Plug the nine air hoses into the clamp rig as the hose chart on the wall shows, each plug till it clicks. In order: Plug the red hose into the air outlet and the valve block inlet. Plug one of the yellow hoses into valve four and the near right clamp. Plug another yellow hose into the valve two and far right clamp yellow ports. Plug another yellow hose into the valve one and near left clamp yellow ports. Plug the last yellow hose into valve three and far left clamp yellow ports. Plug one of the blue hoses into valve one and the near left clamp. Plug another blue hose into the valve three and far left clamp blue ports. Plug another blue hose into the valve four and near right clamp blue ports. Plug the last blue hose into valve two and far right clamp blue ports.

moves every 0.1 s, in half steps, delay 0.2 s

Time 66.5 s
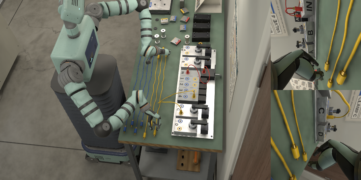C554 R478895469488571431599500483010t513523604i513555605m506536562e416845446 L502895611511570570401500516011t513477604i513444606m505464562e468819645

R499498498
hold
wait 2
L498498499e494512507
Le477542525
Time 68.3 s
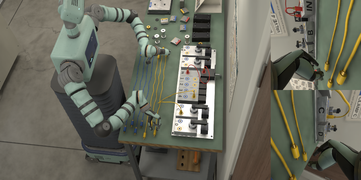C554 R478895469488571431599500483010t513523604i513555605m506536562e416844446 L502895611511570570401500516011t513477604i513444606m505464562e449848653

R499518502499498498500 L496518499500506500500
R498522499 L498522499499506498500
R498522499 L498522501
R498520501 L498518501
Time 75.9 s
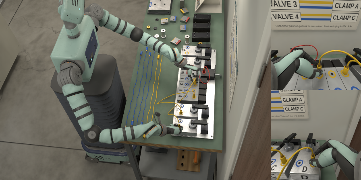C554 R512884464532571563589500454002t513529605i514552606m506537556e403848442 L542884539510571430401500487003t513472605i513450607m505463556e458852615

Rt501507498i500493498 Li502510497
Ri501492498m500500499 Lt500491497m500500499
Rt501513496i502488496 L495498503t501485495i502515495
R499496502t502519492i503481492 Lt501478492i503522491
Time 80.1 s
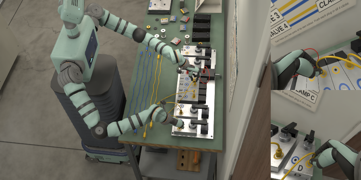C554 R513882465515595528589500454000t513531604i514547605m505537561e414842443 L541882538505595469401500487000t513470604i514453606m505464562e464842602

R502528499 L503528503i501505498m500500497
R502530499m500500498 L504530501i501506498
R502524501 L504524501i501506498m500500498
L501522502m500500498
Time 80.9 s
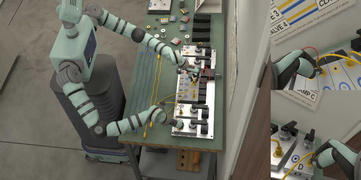C554 R513884465515595528589499454000t514531604i514547605m505537557e414843443 L541883538505595469401501487000t514470604i514454605m505463556e464842602

R499506502 L499506502
hold
hold
R499498502 L499500502
R499492502t500505499i500496499 L499494502t500495499i501504499
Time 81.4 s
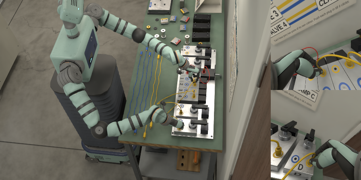C554 R513884465515595528589500454000t514530604i514547605m505537557e414843443 L542883538504595469401500487000t514471604i514454605m505463556e464842602

R499490502t500502500i500499500 L499492502t500498500i500502500
R498484501t501500500i500501500 L497486503t501500500i500499500e507492506
R495462497496498501500t501499500i500502500 L496464509504500499500t501501500i500498500
R491440494491496502500i500503500 L494440517510502501500i500497500
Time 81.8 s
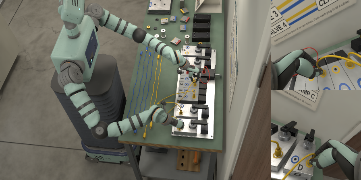C554 R513883464514595528589500454000t513529605i514547605m505537557e414842443 L542883538504595470401500487001t513472605i514454605m505463556e464842603

R482428497482496506500t500495500i500507500m500500502 L481428532518504501500t499505500i499493500m500500502
R475428502475494508500t499495500i499507501 L468430550525506500500i499492500m500499503
R472446513470492511500 L457450563531508500500m500499503
R467468522466490512500t499497500m500500502 L448470573535510501500m500499503
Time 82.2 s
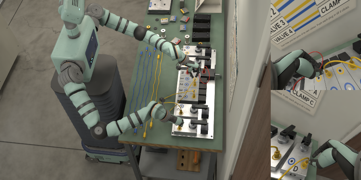C554 R511871463511598518590498456004t514527604i514551605m505537558e415835439 L539870543504598479401502489005t514474605i514450605m505463557e466840608

R464484528466490512500 L445484577537508501500m500500502
R463492530466492512500i500501500m500500502 L442492578539508502500i500499500e488520545
R463498530465492514500m500500502 L442500580539508502500m500500501e483522547
R461502531465490514500 L441504582537508501500m500500501e478526546
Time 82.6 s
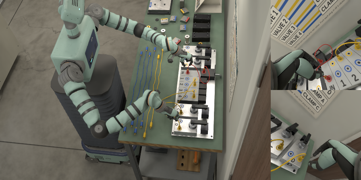C554 R503865466503600495593495463010t513523604i513555606m505537560e417832439 L529865560504600504400505496010t513476605i513445605m505463560e463845618

R459508531466490512500m500500502 L443508584537508501500e473528549
R457512530468492512500 L444514587536508503500e468526552
R457518530470492513500 L446520589534506503500m500501501e464524559
R456524528470492511500 L450524590532506502500
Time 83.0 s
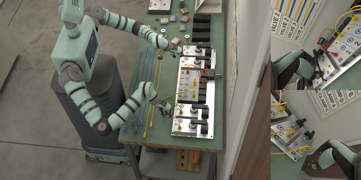C554 R495866472496595469596495471010t513523604i513556606m505537562e420833441 L517866578506595530400505504010t513477605i513445605m505463561e457851630

R456530526473494509500 L455530592529506501500
R456532526475494508500 L457534592527506501500
R455536523477494508500 L459540593526504503500
R455540521480494507500 L462542589524504502500e461480579
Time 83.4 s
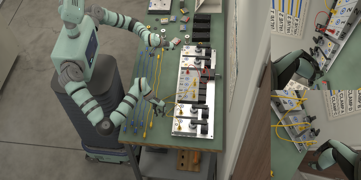C554 R485872477491586450597497477010t513523604i513556606m505537562e421838445 L507871599509586550401504510010t513477605i513445605m505463562e448854647

R460542518480496507500 L467544578520504501500e467472572
R467544516482496506500 L472544567518504501500
R474548512486496505500e498520516 L479548550516504500500
R481552508491498504500e501512513 L485550533512502501500
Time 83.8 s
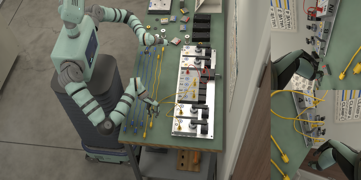C554 R477881481489576436598498482010t513523604i513556606m505537562e419846450 L499881618511576564401502514010t513477605i513445605m505464562e440849662

R489552503493498502500e503510511 L491550518508500500500
R496548501495498503500e506506508 L497546505
R498528499e505502505 L498528499502502501500
hold
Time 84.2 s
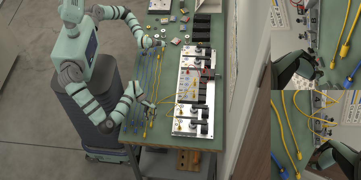C554 R473892482489571430599500484010t513523604i513556606m505537562e420849452 L497892624511571570401500516010t513477605i513445605m505464562e438849664

hold
hold
hold
hold
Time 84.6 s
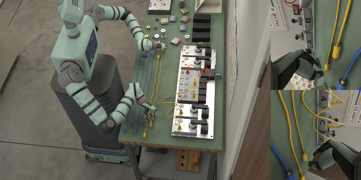C554 R473895482488571430599500484010t513523604i513556606m505537562e420849452 L497895624512570570401500517010t513477605i513445605m505464562e438849664

R499498498 L499498498
hold
L499496498
R498498499
hold
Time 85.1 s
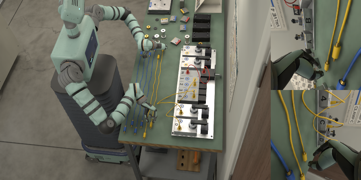C554 R473895482488571430599500484010t513523604i513556606m505537562e420849452 L497895624512570570401500517010t513477605i513445605m505464562e438850664

hold
R498508499 L498508501500502500500
R499520498 L496520501498504499500
R498524499499498498500 L496524499
R498522499 L498522499500502500500
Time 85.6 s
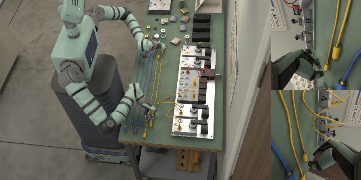C554 R473897482488571430599500484010t513523604i513556606m505537562e420849452 L497896624512570570402500518010t513477605i513445605m505464562e437849664

R498518499 L498518499
R498514499t500503500i500496500 L498512499t500496500i500502500
R498508499t500505500i500494500 L498508499t500494500i500504500
R498502499i500494500 L498504499
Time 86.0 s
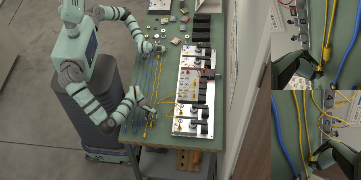C554 R474902482490570430599499485010t513523604i513556606m505537562e420850453 L497902624513571570402500519010t513477605i513445605m505464562e437850663

R498500501t501505500i501493500 Lt500494499i500504500
Rt500505500i501492499 Lt501494500i501505500
Rt501501500i501494499 Lt501494500i501506500
R498502499t501504498i502492497m500500499 Lt501497499i501504499
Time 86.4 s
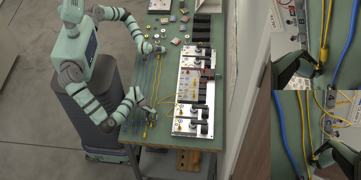C554 R474902482490570430599499485004t512527605i513552607m505537562e420850453 L497902624514571570402500519004t512471605i513446606m505464562e437851663

Rt501509497i502488496m500500497 L498502501t501493497i501508497m500500498
R496500499t501512496i502486495 L498500501t502489495i502512495m500500497
R498492501t501511497m500500497 L496494499
R497482503m500500497e505494497 L497482497i502512496m500500497
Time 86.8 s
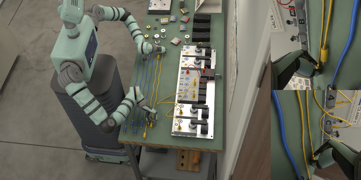C554 R474902482490570430599499485003t512528604i513550606m505537561e420850453 L497902624514571570402501519002t512470605i513447606m505463561e437851663

R498468506t501509497i502489496 L497468495t501491497i502510497m500500497
R498460508t501506498i501493497m500500497 L496460493t501494499i501506499e506490502
R498460508i501494498 L496458493t500495499i500505499m500500497
R498464506m500500498 L498462493i500505499
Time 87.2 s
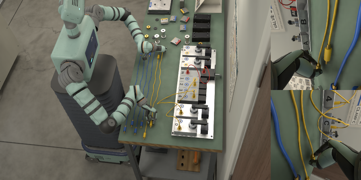C554 R474898483490571430599499485003t512527604i513549606m505537558e421849453 L497898623513571569402500519002t512470604i513448605m505463558e437850664

R499478502 L497478495
hold
Rt501506499
hold
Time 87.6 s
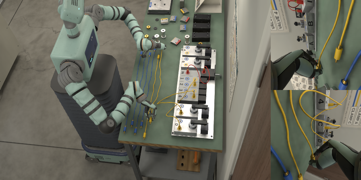C554 R474892484490571430599499485003t513527604i513549606m506537556e420849453 L496892622513571569402500519002t512470605i513448606m506463555e438849663

R499494502502500501500 L499494498498500499500
R505480512509502498500 L504480493490498499500
R515464522518504494500 L512464487481498501500
R524450533527504493500 L518448480473496501500
